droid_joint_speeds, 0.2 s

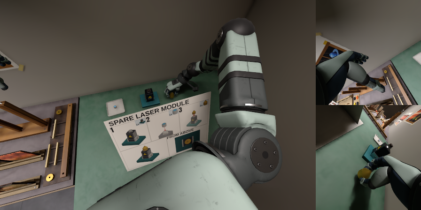R joints 113 33 -12 88 -40 -26 -89, 456 -315 42, -2 1 -100, 34 94 1, 22, tips 13 21 104, 20 57 105, 5 54 105, -9 36 47. L joints 168 -14 -20 103 -28 -29 10, 524 212 426, 0 0 -100, -100 0 0, 81, tips 13 10 103, 18 -89 104, 3 -89 105, -11 -90 102. Torso joints 768. Base. Head -29 60. Camera 113 -33 684, 43 -24 -87, -48 -88 0

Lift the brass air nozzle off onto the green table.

[-0.31, 0.03, 0.14, -0.21, -0.02, 0.06, -0.01, 0.91, 0.000, 0.000, 0.000, 0.000, 0.000, 0.000, 0.000, 0.000, 0.000, 0.000, 0.000, 0.000, 0.00, 0.00, 0.00, 0.00, 0.00, 0.00, 0.00, 0.00, 0.000, 0.000, 0.000, 0.000, 0.000, 0.000, 0.000, 0.000, 0.000, 0.000, 0.000, 0.000, 0.001, 0.000, 0.000, 0.00, 0.00, 0.00]
